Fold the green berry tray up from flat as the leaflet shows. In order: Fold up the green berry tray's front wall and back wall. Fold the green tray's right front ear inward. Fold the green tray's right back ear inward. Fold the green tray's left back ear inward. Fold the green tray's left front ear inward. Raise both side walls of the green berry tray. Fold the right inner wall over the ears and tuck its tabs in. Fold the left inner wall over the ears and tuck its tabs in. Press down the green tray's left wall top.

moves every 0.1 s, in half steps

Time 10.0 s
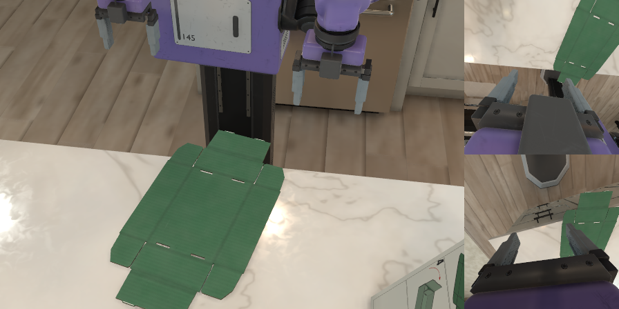C546 R442677505500600500597500474094e378631558 L537664440500600500403500526094e582635505

hold
B504500506
B515500521
B526501538
L502506489 B531501547
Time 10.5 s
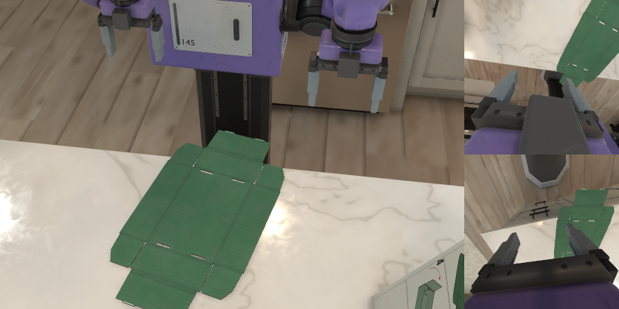C546 R446677495500600499598500482094e378631547 L545663437500600499402500518094e585635505

L505506489 B528501541
R504500498 B518500525
hold
R496494517 L495490516
R494496513
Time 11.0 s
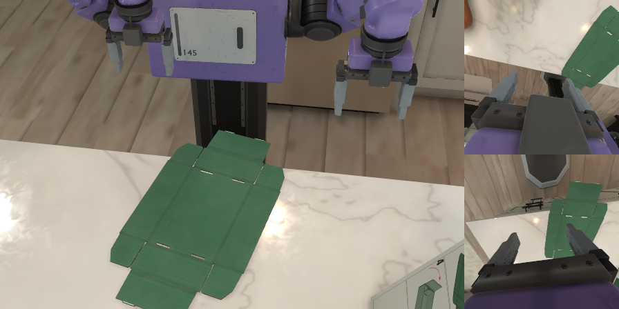C546 R450677486500600500599500488094e380631529 L553663435500600500401500512094e590635505

hold
L501506491
hold
hold
hold
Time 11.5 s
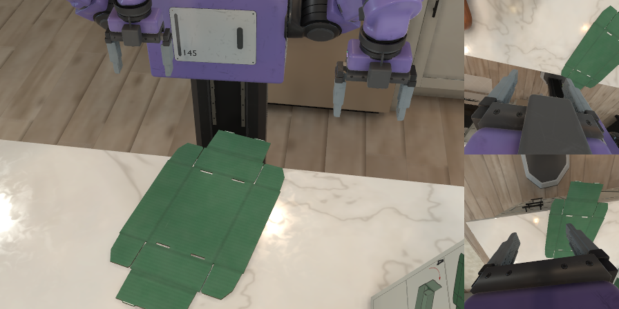C546 R450677485500600500599500488094e380631530 L553664434500600500401500512094e589635505

hold
hold
hold
hold
hold
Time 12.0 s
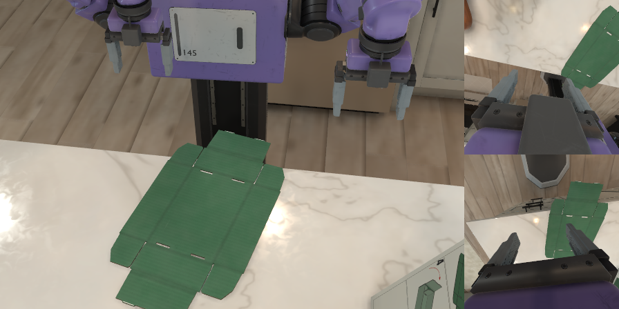C546 R450677485500600500599500488094e380631530 L553664434500600500401500512094e589635505

R498514484500504500500 L479518503500504500500
R498530463498508499500 L457540500500508500500
R497550436499510497500 L431568500501510503500
R494562417499510497500 L413586498501510503500
R494572407499510497500 L400596499501512503500e488524463
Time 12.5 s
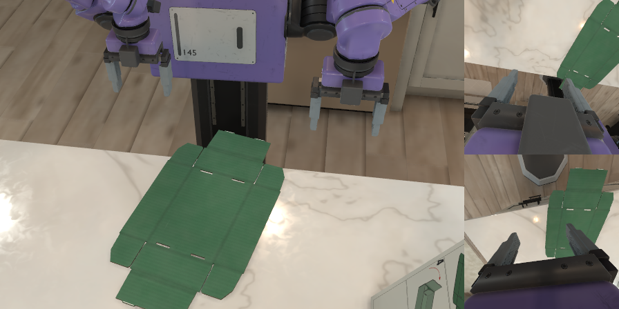C546 R450685475501600500599499483094e381633525 L542675434499600500402499517094e589637503

R495576406499512497500 L396600501501512503500e481524456
R495578406498512499500 L395602503501512503500e475524455
R495578406498512499500 L395602503501512503500e469524453
R498580408497512498500 L396604501499512504500
R499584411497512498500 L398608502499512504500
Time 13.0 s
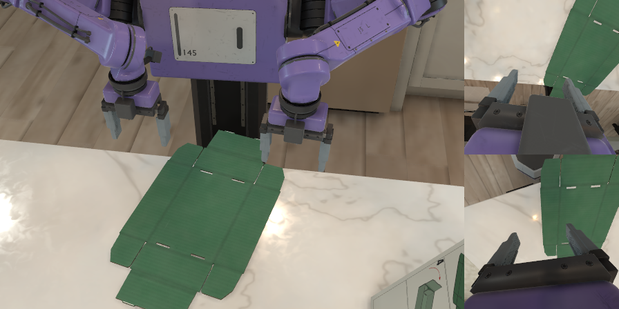C546 R449701456502600500597498475094e385639513 L521695434498600501403498525094e583642493

R502592420498512496500 L405612502499512504500
R506598432498512496500 L411616504501512503500e455536449
R510604452498510496500 L426620504501512503500e462544451
R515604469497510498500 L440620504501512503500e469548456
R515592484498512499500 L460608503499512504500
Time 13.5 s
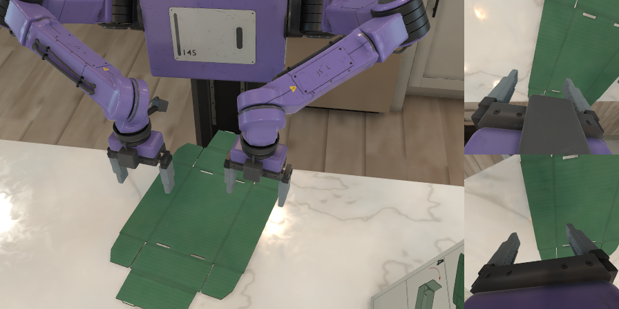C546 R451721445504600499594496467094e389648503 L505719435497600502406496533094e574649483

R514574493498512499500 L475588502499510504500
R511546498 L486556503501508503500
hold
R502508501
L500502500
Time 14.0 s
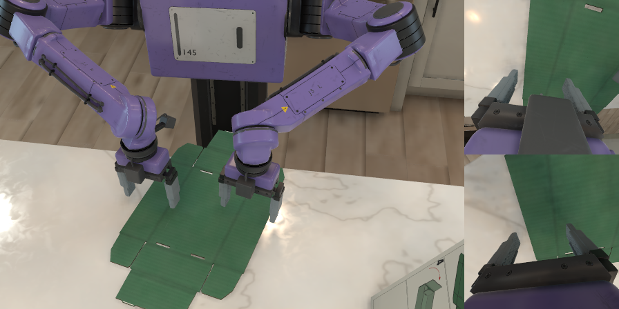C546 R452728444504600498593495463094e390652500 L503728435495600502407495537094e572654480

hold
hold
hold
R504514498499500494500 L497514501499500504500
R507528497498500492500 L494528501500500507500
R509534497 L493534503
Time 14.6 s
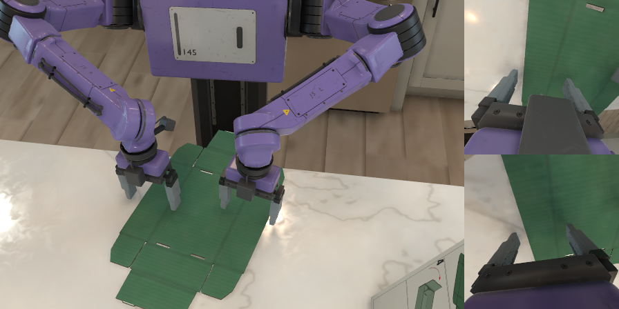C546 R453731444507600498593492463094e389653500 L502731435493600502407493537094e573655480

R508528496498500496500 L491530503502500504500
R512518496 L483520508
R516508494 L473512511e488510492
R519506493 L471510512e486508493
R517504492 L476510508
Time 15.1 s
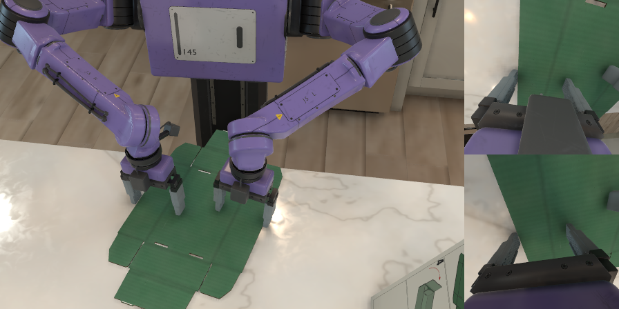C546 R455733443507600497593493463094e391655498 L499734436494600502407493537094e571656478

R514502493502500501500 L482506505498500499500
R512500493501500506500 L485502505498500496500
R512494493504500512500 L485498505495500489500
R513488494506500516500 L485490505493500486500
R515476495506500513500 L483480508494502487500
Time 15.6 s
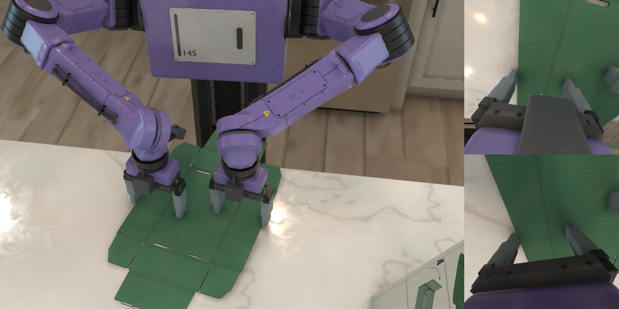C546 R455733443497600501593503463094e396654496 L499733436503600498407504536094e567654478

R516472498 L483476508
R513482499497500493500 L484482506503502507500
R510496499494500484500 L488494504505502518500
R501508503492502480500 L497506501507502522500
R492512504493502481500 L507512497507502519500
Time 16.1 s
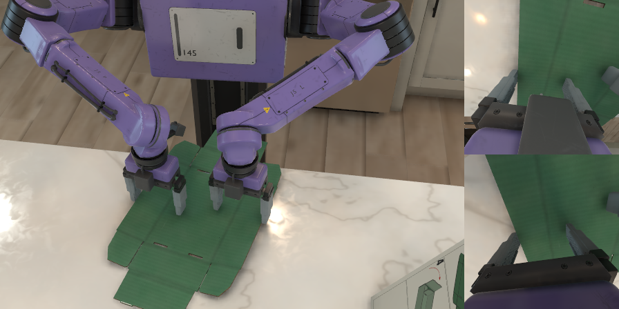C546 R455732443500600500593500463094e396653497 L499732436500600500407500537094e567652478

R486512507 L512512496506500513500e534528499
R483512508 L516510494e529522500
R486510507498500496500 L515506495502500504500e519514500
L509504497
hold
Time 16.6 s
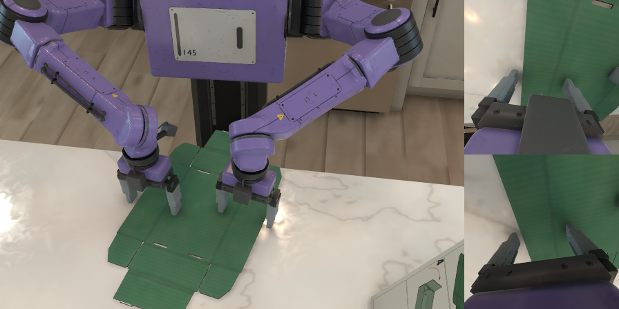C546 R453734444505600498593494463094e390655499 L501734435495600502407495537094e572656478

hold
hold
R513500492 L486500503
R524500485501500498500 L475500505499498502500
R528488483497500491500 L471488507503498509500
R520472487492500483500 L478472505507500519500
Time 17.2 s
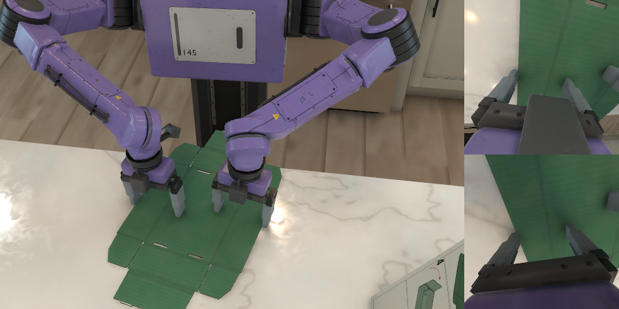C546 R455734443506600498592494463094e392655498 L499734436495600502407494537094e570656478

R518458490489498473500 L480458506511500527500
R520452494486498470500 L476452511511500531500
R524452492488500471500 L472454513511500531500
R529456493489500473496 L467458514510502528496
R533462490489500473500 L464464515510502528500
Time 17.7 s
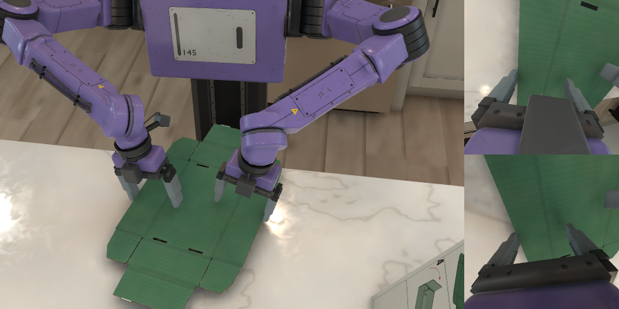C546 R455726442519598493591480464094e385656502 L499726435482598507408480535094e576656480

R538466489489500473484 L457468518510502528484
R500502500502500501500 L500502500500500500500
R507504500500500500510
L491504503501502503500
L497506501
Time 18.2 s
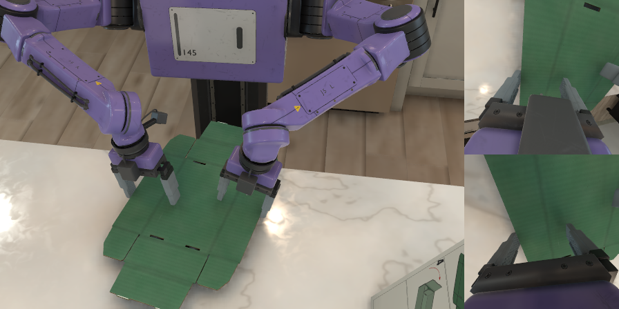C546 R453725442517598494592482465094e385655502 L499724435482598507408480535081e576655481

hold
hold
hold
hold
R509504497502502504500 L491508506497502493500
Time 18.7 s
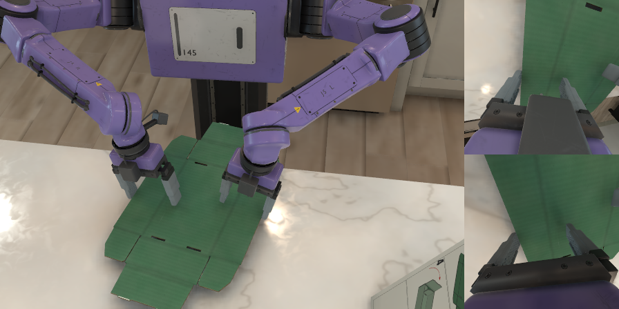C546 R454725442518598493591481464094e384655502 L500725435482598507408481535080e576655481

R512510496506504513500 L488516507493504481500
R513518494509502523500 L486524507489504473500
R515524495510502528500 L483526508488502471500e447486487
R515526495511500527500 L483528508490502475500e448490488
R518524495507500522500 L483524508492502480500
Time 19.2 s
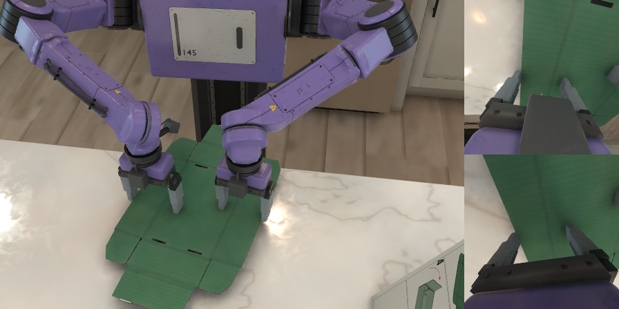C546 R454729441501600500593499463094e395653497 L500729435502600499407502536081e567652479

R518516495504502512500 L483516508495502489500
L482508510
hold
R513498499
hold
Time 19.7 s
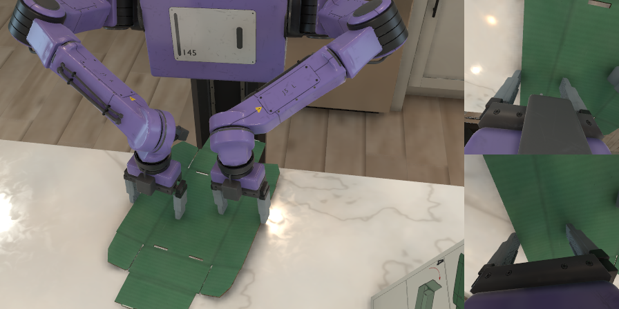C546 R455731441494600503592507463094e400653495 L500732435509600496407510536081e563651478

hold
R515488495494498484500 L481490507507502519500
R518478495489496473500 L480480506514502533500
R520470494485496461500 L477470506518500545507
R523466494482498455500 L473466509520502549500
R524464492483500453500 L472466510519502548500e558536507
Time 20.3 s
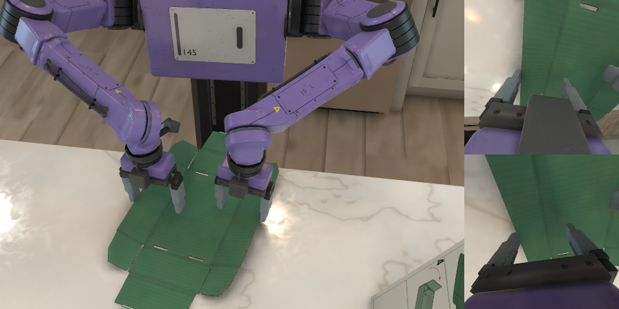C546 R455728441508600497593491465094e392654498 L499728435492600503407492536082e570653479

R527466491484500456496 L466468511518502545500e549536506
R528472490487500465500 L461474515515502539500
R533480490490500472485 L456480516512502532500
R529486488490500475500 L456486516511502527500
R524488489490502472488 L467488510508500520488
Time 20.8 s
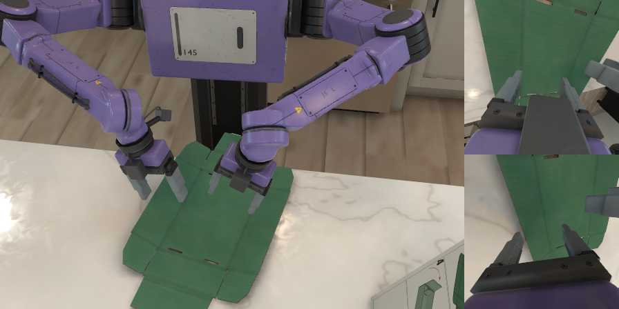C546 R460722439529595489589469467078e383658502 L493722437470595512412468534078e576658480

R523486491487502465500 L471492512506500513500
R524492492484500459487 L472498513502500508480
R524502492482500455500 L472508513
R521510490482500455487 L475516510501500503487
R521516490486500462500 L472522510500500500500
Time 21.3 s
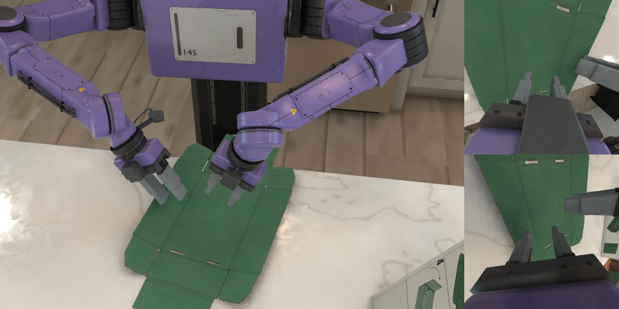C546 R465721437554582479577443471040e375667506 L487722440464592514414462534040e575659479

R523518491490500475500 L473524511
R520514494495500485500 L480518508
R512510496497500493500
hold
L499500502
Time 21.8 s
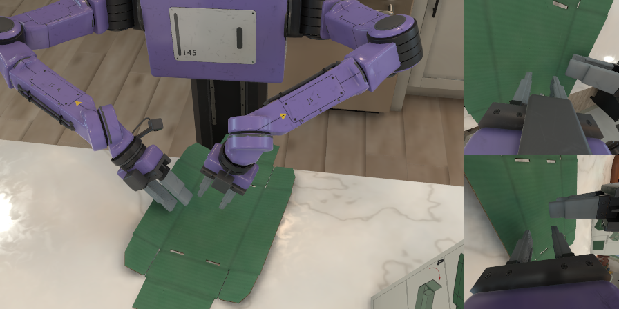C546 R468724436563574476569433474040e373672506 L484725441465593514414462534040e573659478

hold
hold
R491486506506500513510 L524496492499498494500e511500505
R482474510512498529525 L549494484496496488520e519494510
R470470514516498541500 L574492474493496481500e523486515
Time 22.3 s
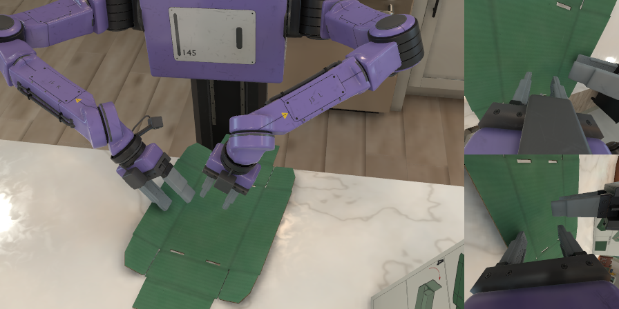C546 R467722436559578478573437473065e374670506 L486725440467593513413465533055e574659478

R463478516517498547515 L589492470490496475531e524480518
R457494518517500547500 L594494466490498472500
R460512514517500547514 L591500467490500472509
R475534510517500547500 L582516470490500472500
R494552501517500547500 L569532476490500475500
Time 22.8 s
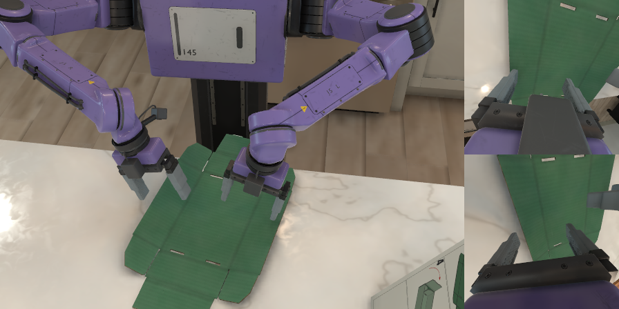C546 R460722439531595489589467467094e382658502 L504725434484599506408483534094e578655482

R509566497518500545500 L544548484493500478500e496508495
R516568494516500541500 L520554492494500484500
R512552496509500530500 L503542499
L497524501
R500510500501500506500
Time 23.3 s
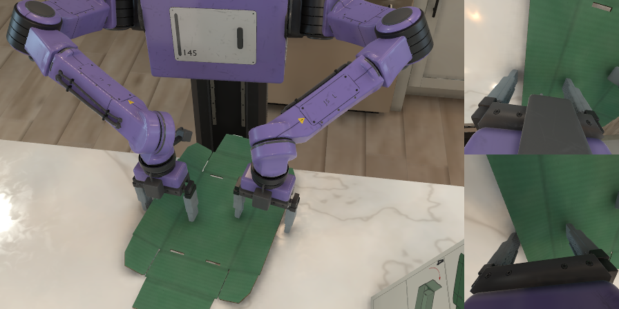C546 R462733439506600498594494466094e398656494 L509733432494600502406494534094e577657480

hold
R500500500
hold
R507500497 L493500503
R518500495 L477500509
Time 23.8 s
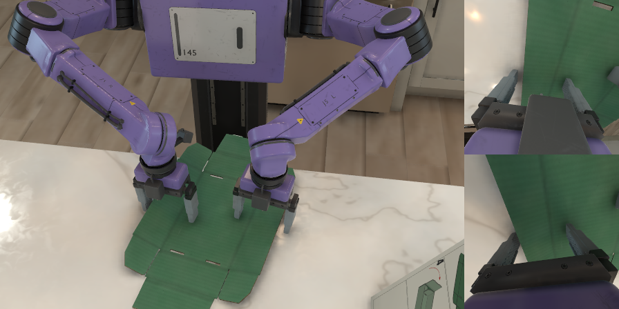C546 R462734438505600498594495466094e399657494 L509734432494600502406494534094e576657480

R522496493498500496500 L469494511502500504500
R520490494494500487500 L472482510506500513500
R514480493493500478500 L481470507507500522500
R516472494490500472500 L480460508510500528500
R518468495490500472500 L478458507510500528500
